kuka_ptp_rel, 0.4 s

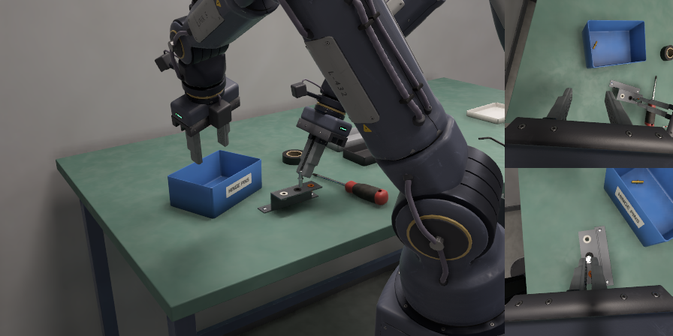R joints -34 41 -25 104 36 35 90, 473 -5 82, 11 44 -89, 97 -25 0, 7. L joints 20 19 25 100 -18 46 13, 507 207 181, 30 -25 -92, 0 -96 26, 52. Torso joints 522. Camera -208 749 510, 69 -62 -38, -68 -74 -3

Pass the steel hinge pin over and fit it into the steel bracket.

R: PTP_REL {A1 -0.01, A2 1.00, A3 0.40, A4 -0.61, A5 0.41, A6 -0.43, A7 0.12}
R: GRIP(0.2)
